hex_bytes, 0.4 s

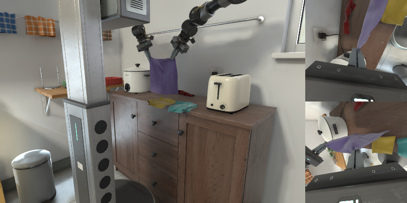R 129 -14 1205, -39 76 53, 58 64 -50, 2. L -23 -9 1382, 36 92 18, -67 39 -64, 2. Base. Camera 1080, 0 23 97, 100 1 0

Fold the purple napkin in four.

7CD8AE8A57E87E4812FFF7E98558B37E07D17F1F5F800800800
